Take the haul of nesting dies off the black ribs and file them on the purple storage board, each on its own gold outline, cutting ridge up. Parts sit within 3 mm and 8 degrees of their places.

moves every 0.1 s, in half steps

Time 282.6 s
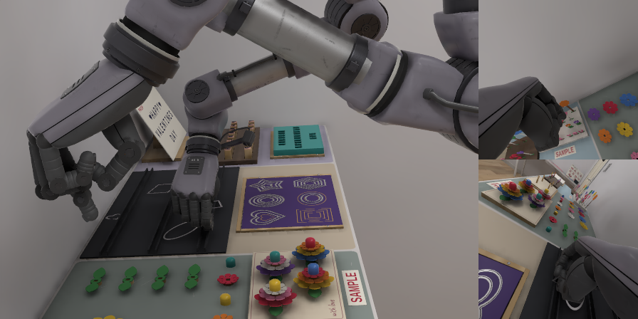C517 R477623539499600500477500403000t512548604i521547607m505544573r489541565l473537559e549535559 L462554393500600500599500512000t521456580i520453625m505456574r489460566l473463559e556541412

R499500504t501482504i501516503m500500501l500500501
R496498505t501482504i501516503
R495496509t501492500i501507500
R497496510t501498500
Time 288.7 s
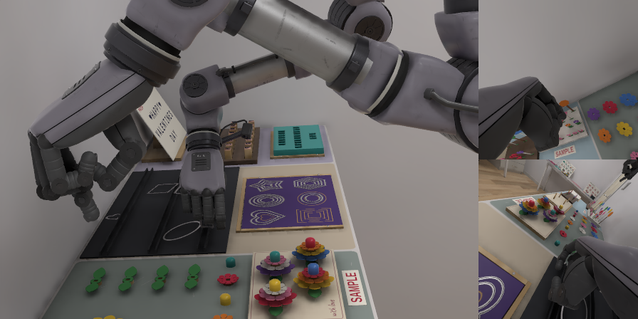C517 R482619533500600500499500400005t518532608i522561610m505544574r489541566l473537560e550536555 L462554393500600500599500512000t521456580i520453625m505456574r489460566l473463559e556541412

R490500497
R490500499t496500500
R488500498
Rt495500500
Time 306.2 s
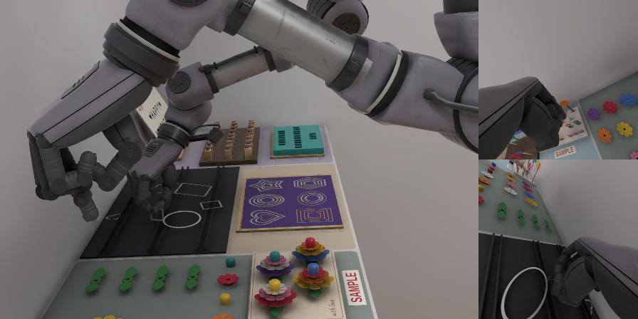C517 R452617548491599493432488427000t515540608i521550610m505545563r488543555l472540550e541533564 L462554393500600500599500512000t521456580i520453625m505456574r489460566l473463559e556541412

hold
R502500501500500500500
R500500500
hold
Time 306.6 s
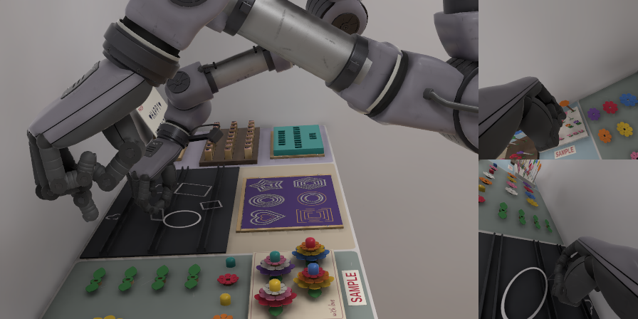C517 R452617549491599493433488427000t516540608i521550610m505545563r488543555l472540550e541533564 L462554393500600500599500512000t521456580i520453625m505456574r489460566l473463559e556541412

hold
hold
hold
hold
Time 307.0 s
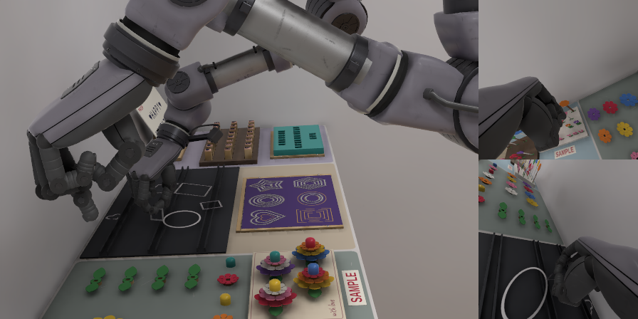C517 R452617549491599493432488427000t516540608i521550610m505545563r488543555l472540550e541533564 L462554393500600500599500512000t521456580i520453625m505456574r489460566l473463559e556541412

R502500501496506501500
R502500501492514500500
R503502503490518499500
R501502502487520500500
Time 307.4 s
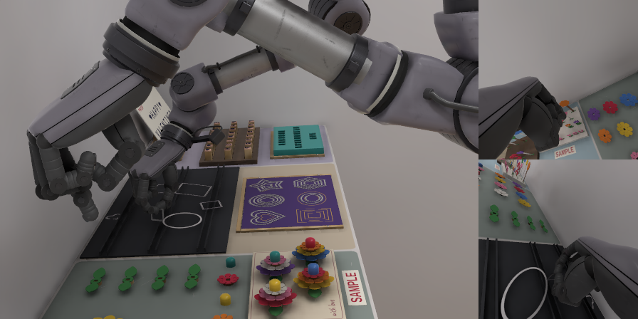C517 R452617549490599487425484436000t516540608i521550610m505545563r488543555l472540550e542533565 L462554393500600500599500512000t521456580i520453625m505456574r489460566l473463559e556541412

R503504505489520501500
R503504503492516500500
R500504500494510500500
R498506499
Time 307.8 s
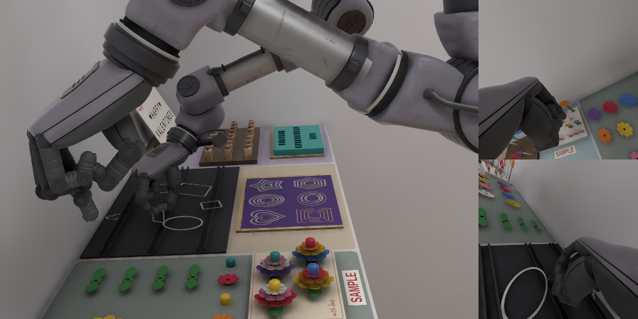C517 R452618549488598483419480445000t516540608i521550610m505545563r488543555l472540550e544532566 L462554393500600500599500512000t521456580i520453625m505456574r489460566l473463559e556541412

R500506500
hold
R500502500
Rt501504499i500496497
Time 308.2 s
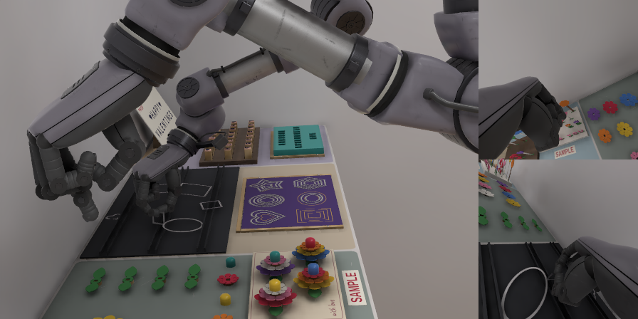C517 R452619549488598483419480445000t515540608i521550610m505545563r488543555l472540550e544532565 L462554393500600500599500512000t521456580i520453625m505456574r489460566l473463559e556541412

Rt500501499i500498499
Rt500499500i500501500
hold
Rt501499500i500501500
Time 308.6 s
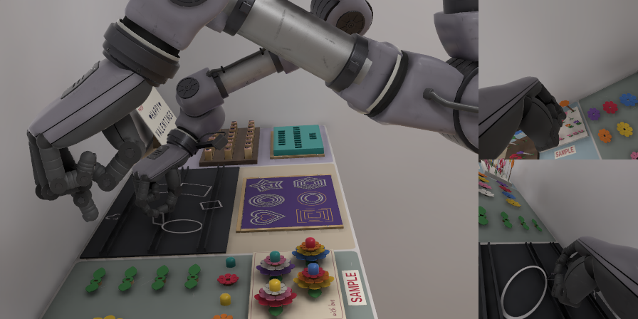C517 R452619549488598483419480445000t515538608i521551610m505545563r488543555l472540550e544532565 L462554393500600500599500512000t521456580i520453625m505456574r489460566l473463559e556541412

Ri500501500
Rt500497500i500503500
Rt500493500i501509500m500499503r500499503l500499502
Rt500493500i501509500m500499507r500499505l501498505
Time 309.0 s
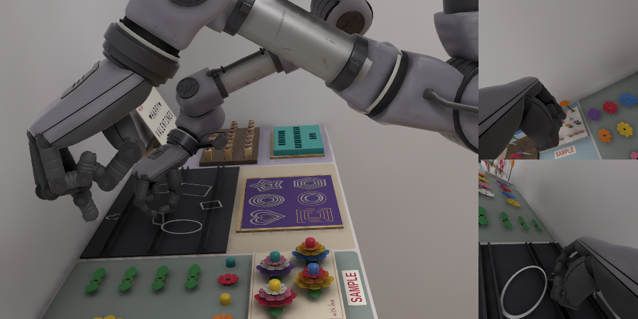C517 R452619549488598483419480445002t515533608i522557610m505544565r488542557l472540552e544532565 L462554393500600500599500512000t521456580i520453625m505456574r489460566l473463559e556541412

Rt500496500m500498507r500499506l501497506
Rt500499500i500502500m500500506r500499506l500498505
Rt500501500m500501504r500499505l500500504
Rm500501503
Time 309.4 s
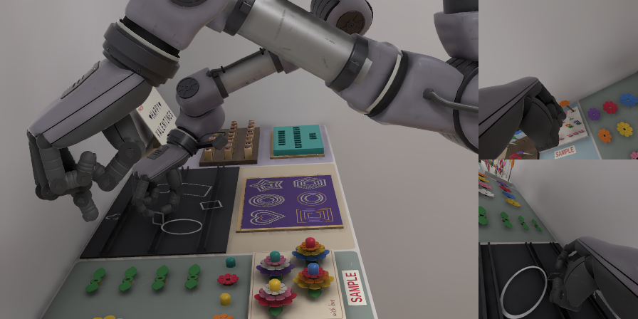C517 R452619549488598483419480445006t515531608i522561610m505543572r489541564l473537558e544532565 L462554393500600500599500512000t521456580i520453625m505456574r489460566l473463559e556541412

Rm500500502
Rr500500501
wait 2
R498498499
R498496501502498499500
R495492503510496495500
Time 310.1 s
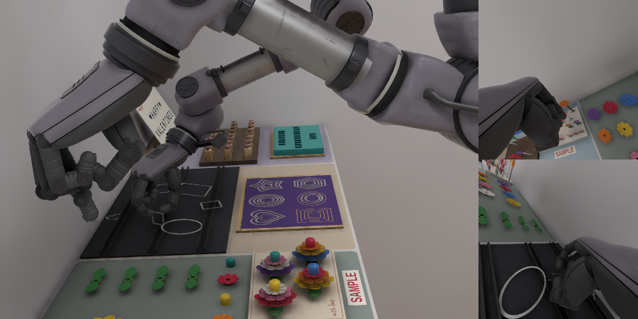C517 R452619549489598484420482443005t515532608i522561610m505543574r489540566l473538559e543532565 L462554393500600500599500512000t521456580i520453625m505456574r489460566l473463559e556541412

R493490502515492492500
R491490501517486491500
R489490507520480489500
R489492509516474490500
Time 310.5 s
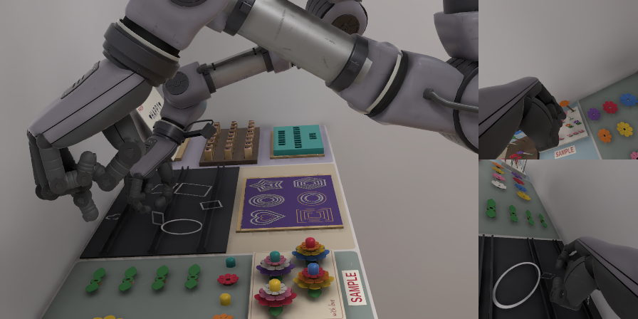C517 R450616551497600497427496432005t515532608i522561610m505543574r489540566l473538559e541534563 L462554393500600500599500512000t521456580i520453625m505456574r489460566l473463559e556541412

R489494509511468493500
R489496509505464497500
R489498509500464500500
R491498510500464500500
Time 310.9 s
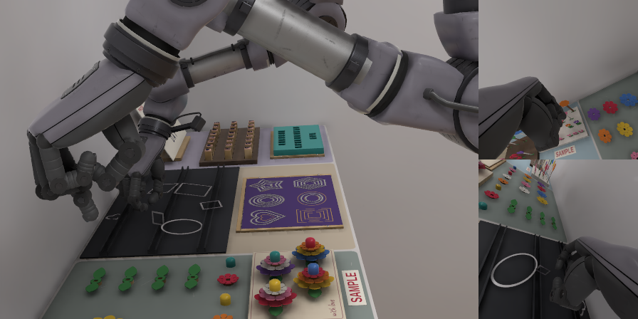C517 R448616553499600500447500415005t515532608i522561610m505543574r489540566l473538559e532533564 L462554393500600500599500512000t521456580i520453625m505456574r489460566l473463559e556541412

R493500508500462500500
R494502506501464498500
R492502506501464498500
R492504506500464500500
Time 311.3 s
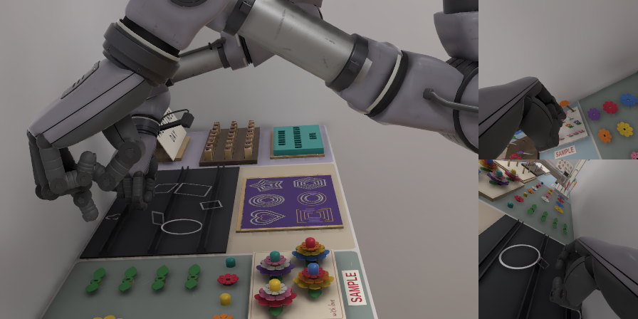C517 R446616555500600500473500404005t515532608i522561610m505543574r489540566l473538559e522533564 L462554393500600500599500512000t521456580i520453625m505456574r489460566l473463559e556541412

R494506505500466500500
R499508504500474500500
R501510502501484498500
R503508503501492498500
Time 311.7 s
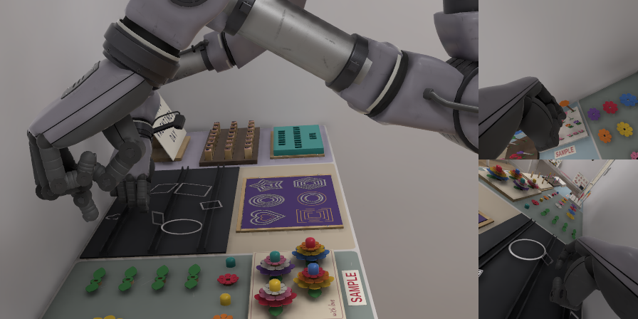C517 R446618555500600500490500400005t515532608i522561610m505543574r489540566l473538559e514532561 L462554393500600500599500512000t521456580i520453625m505456574r489460566l473463559e556541412

R502504501
R506504502
R506504500
R506502500
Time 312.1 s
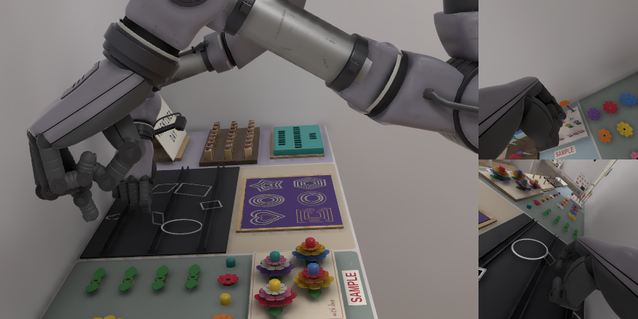C517 R447619555500600500491500400005t515532608i522561610m505543574r489540566l473538559e514532561 L462554393500600500599500512000t521456580i520453625m505456574r489460566l473463559e556541412

R504500499
R504500499
R504498499
R505498497
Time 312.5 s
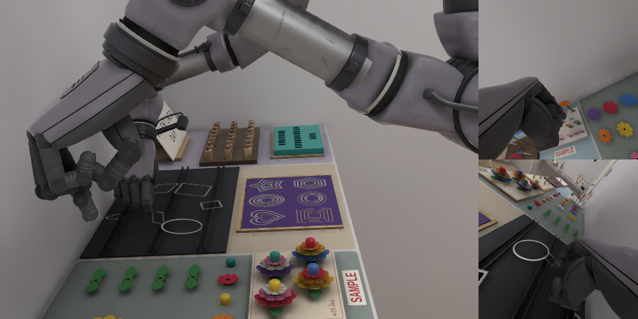C517 R448618555500600500491500400005t515532608i522561610m505543574r489540566l473538559e515532561 L462554393500600500599500512000t521456580i520453625m505456574r489460566l473463559e556541412

R505500497
R505502497i500500499
R506500500
hold
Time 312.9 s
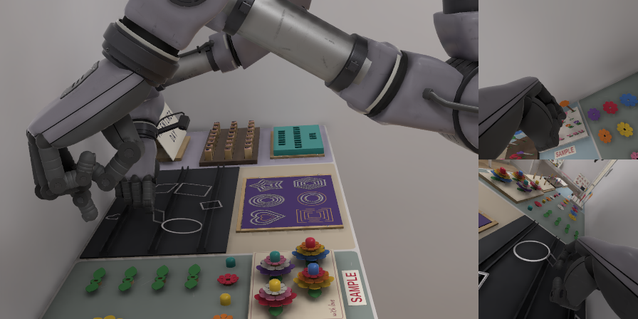C517 R449618555500600500491500400005t515532608i522560609m505543574r489540566l473538559e516532562 L462554393500600500599500512000t521456580i520453625m505456574r489460566l473463559e556541412

hold
Ri500500501
hold
hold
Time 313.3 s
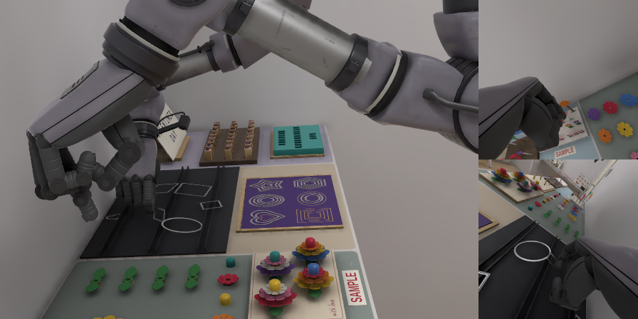C517 R449618555500600500491500400004t515532608i522560609m505543574r489540566l473538559e516532562 L462554393500600500599500512000t521456580i520453625m505456574r489460566l473463559e556541412

hold
hold
hold
hold
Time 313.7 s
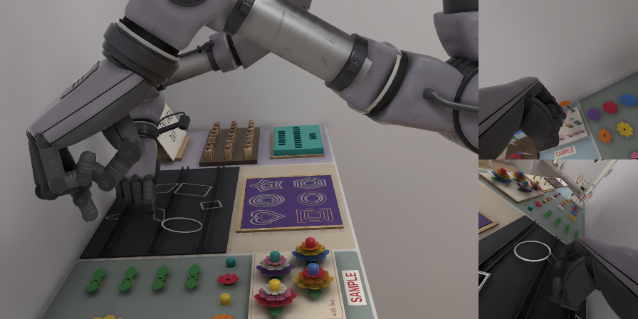C517 R449618555500600500491500400004t515532608i522560609m505543574r489540566l473538559e516532562 L462554393500600500599500512000t521456580i520453625m505456574r489460566l473463559e556541412

R498502499i500501501
R496502501
R494500500
R491498501
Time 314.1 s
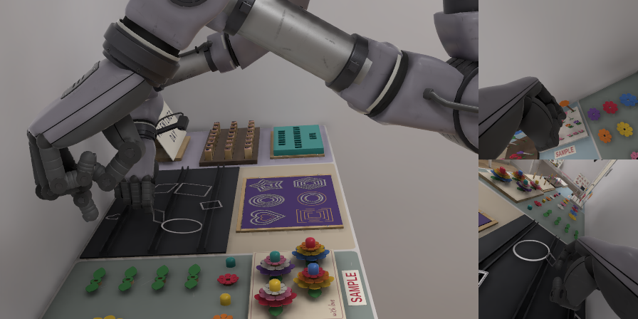C517 R448619555500600500491500400005t515532608i522561610m505543574r489540566l473538559e515532561 L462554393500600500599500512000t521456580i520453625m505456574r489460566l473463559e556541412

Ri500500499
R495496503
R499498502
R504500501
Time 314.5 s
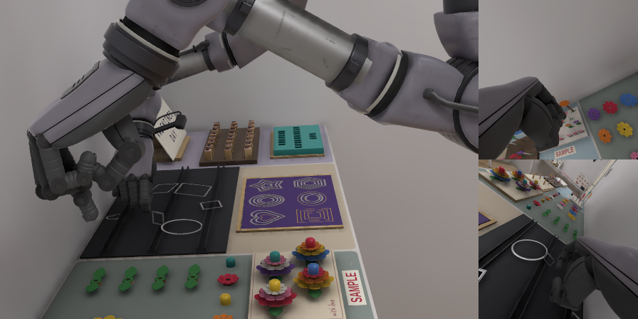C517 R447618555500600500491500400005t515532608i522561609m505543574r489540566l473538559e514532561 L462554393500600500599500512000t521456580i520453625m505456574r489460566l473463559e556541412

R506502500
R506502500
R504502499
R505502497
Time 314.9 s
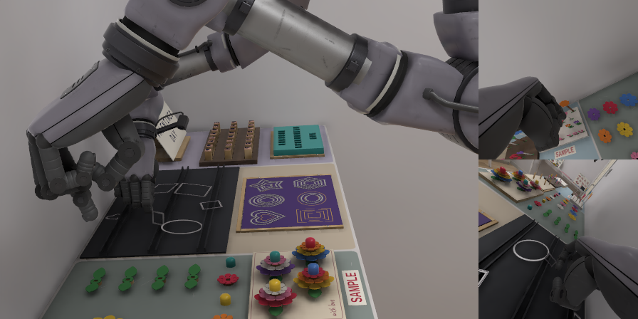C517 R448618555500600500491500400005t515532608i522561609m505543574r489540566l473538559e515532562 L462554393500600500599500512000t521456580i520453625m505456574r489460566l473463559e556541412

R507502498
hold
R506504500i500500501
R506504500
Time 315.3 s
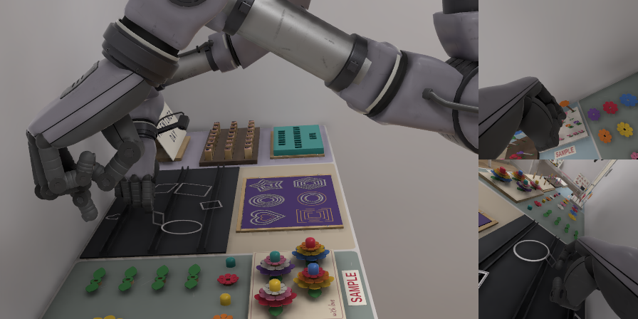C517 R448618555500600500490500400004t515532608i522560609m505543574r489540566l473538559e516532562 L462554393500600500599500512000t521456580i520453625m505456574r489460566l473463559e556541412

hold
Ri500501501
hold
hold
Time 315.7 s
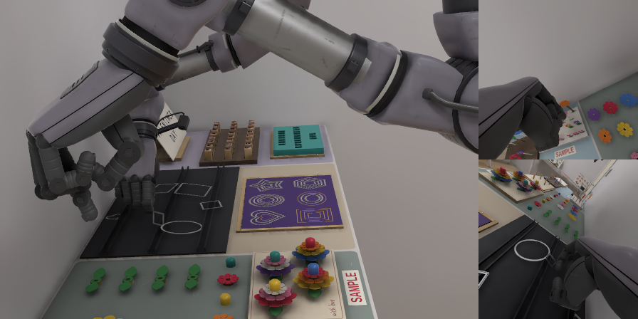C517 R449618555500600500490500400004t515532608i522560610m505543574r489540566l473538559e516532562 L462554393500600500599500512000t521456580i520453625m505456574r489460566l473463559e556541412

Ri500502501
hold
hold
R506502500i500501500
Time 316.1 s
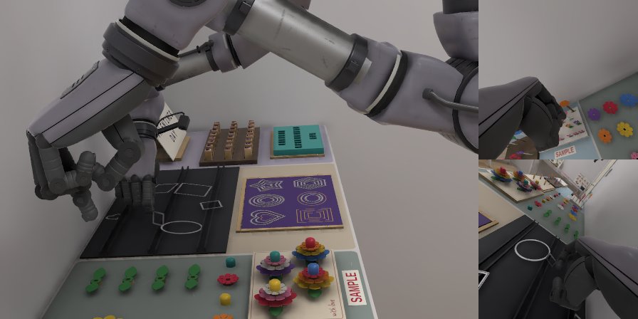C517 R449618555500600500490500400005t515532608i522561610m505543574r489540566l473538559e516532562 L462554393500600500599500512000t521456580i520453625m505456574r489460566l473463559e556541412

R508502500i500501500
R509502499
R511504497
R513504498
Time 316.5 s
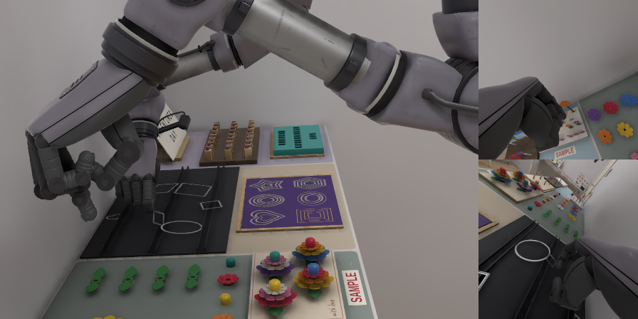C517 R449618555499600500490500400004t515532608i522560609m505543574r489540566l473538559e517532562 L461554393500600500599500512000t521456580i520453625m505456574r489460566l473463559e556541412

R515504498
R517506499i500502501
R518508497
R520508498
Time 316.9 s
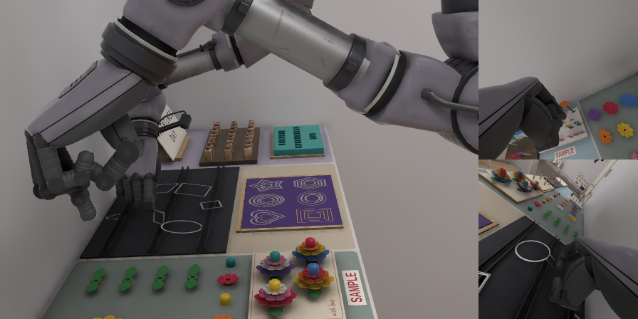C517 R449618555499600500490500400004t515532608i522560609m505543574r489540566l473538559e518532563 L461554393500600500599500512000t521456580i520453625m505456574r489460566l473463559e556541412

Ri500503502
hold
hold
hold
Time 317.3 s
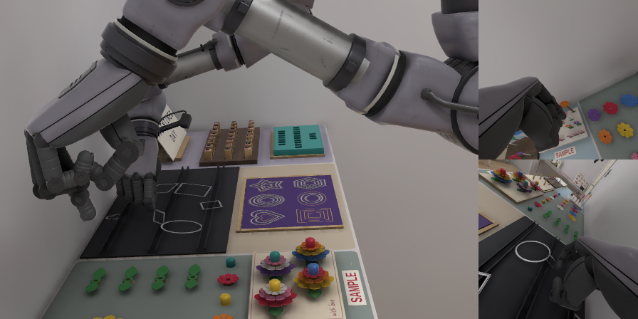C517 R449617555499600500490500401004t515532608i522560609m505543574r489540566l473538559e518532563 L461554393500600500599500512000t521456580i520453625m505456574r489460566l473463559e556541412

Ri500504503
hold
hold
hold
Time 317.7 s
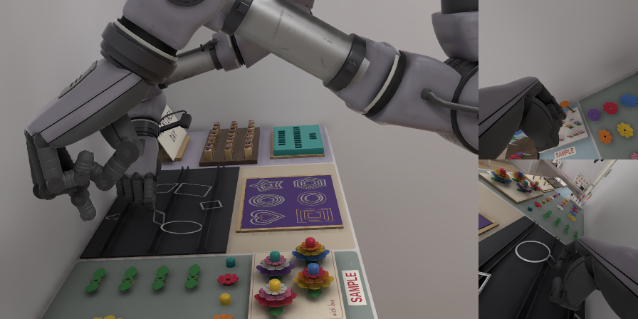C517 R449617555499600500490500401004t515532608i522560610m505543574r489540566l473538559e518532563 L461554393500600500599500512000t521456580i520453625m505456574r489460566l473463559e556541412

R520508496
R520506496
R522506496
R523506494
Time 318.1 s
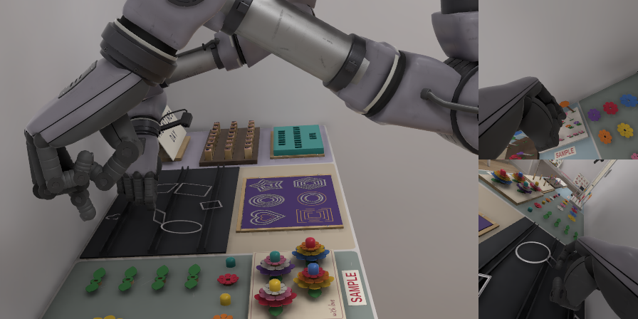C517 R450617555499600500490500401004t515532608i522560610m505543574r489540566l473538559e519532563 L461554393500600500599500512000t521456580i520453625m505456574r489460566l473463559e556541412

R523506494
R525506495
R527506494
R525508493
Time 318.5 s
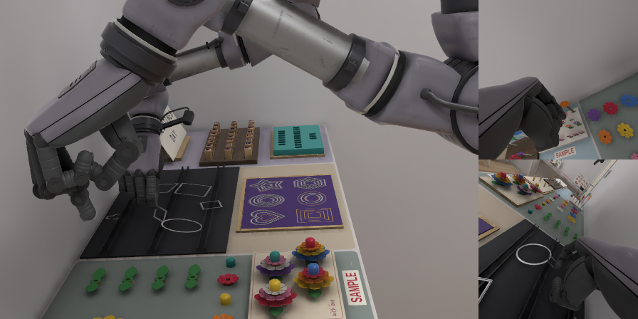C517 R451616554499600500490500401004t515532608i522560610m505543574r489540566l473538559e521532564 L461554393500600500599500512000t521456580i520453625m505456574r489460566l473463559e556541412

R527510494
R529510494
R529512494i500504502
R531514493i500505502
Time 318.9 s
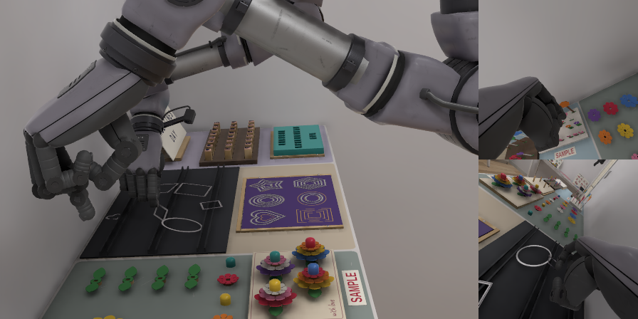C517 R452615553499600500490500401004t515532608i522559609m505543574r489540566l473538559e523532564 L461554393500600500599500512000t521456580i520453625m505456574r489460566l473463559e556541412

R533514494
R533516495i500506504
R533518495
Ri501507505
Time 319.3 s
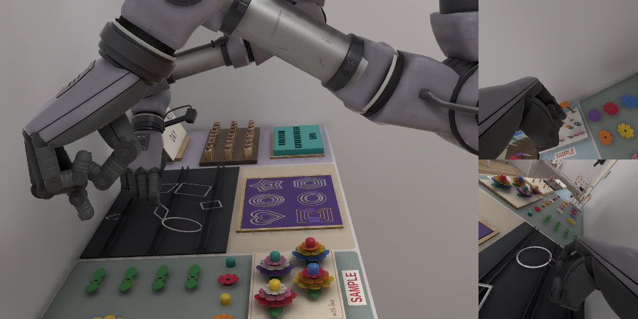C517 R452614553499600499489499401004t515532608i522559608m505543574r489540566l473538559e524533564 L461554393500600500599500512000t521456580i520453625m505456574r489460566l473463559e556541412

hold
hold
Ri501507505
hold
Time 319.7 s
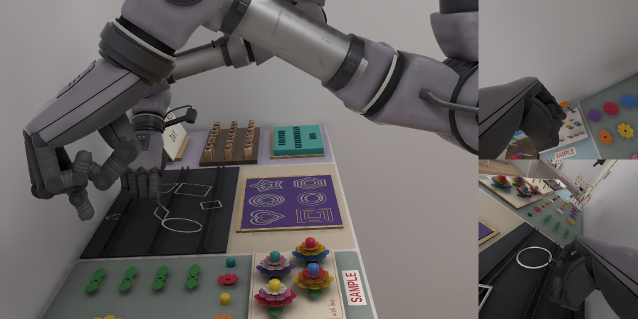C517 R452614553499600499489499401005t515532608i522561609m505543574r489540566l473538559e524533564 L461554393500600500599500512000t521456580i520453625m505456574r489460566l473463559e556541412

R530518497
hold
hold
hold
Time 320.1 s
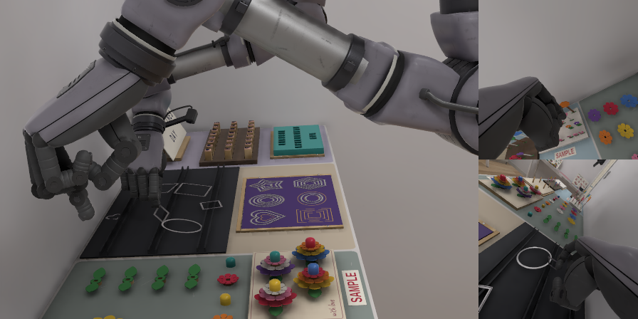C517 R452614553499600499489499401005t515532608i522562610m505543574r489540566l473538559e525533564 L461554393500600500599500512000t521456580i520453625m505456574r489460566l473463559e556541412

hold
Ri500504503
Ri500503503
hold
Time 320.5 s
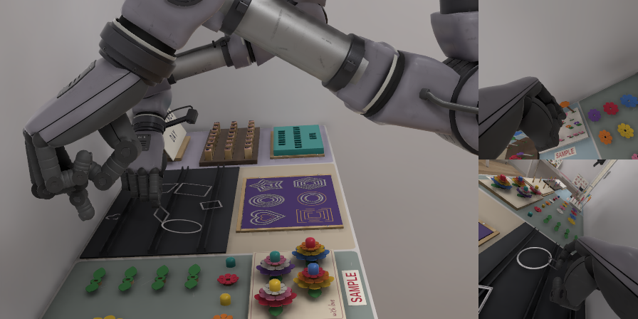C517 R453615553499600499489499401006t515532608i522563611m505543574r489540566l473538559e525533564 L461554393500600500599500512000t521456580i520453625m505456574r489460566l473463559e556541412

Ri500502502
hold
Ri500501502
Ri500500501
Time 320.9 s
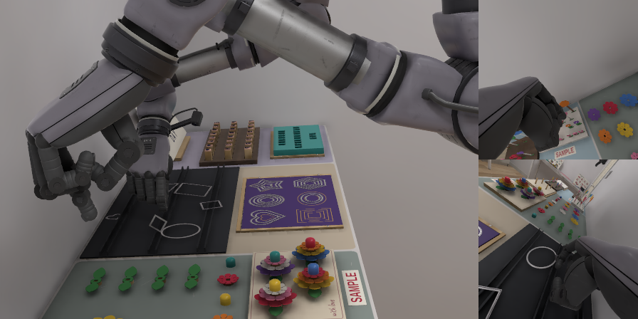C517 R457617553501600500490500401006t515532608i522564613m505543574r489540566l473538559e525533564 L462554393500600500599500512000t521456580i520453625m505456574r489460566l473463559e556541412

Ri500497498
Ri500497497
hold
R496498499502500501500
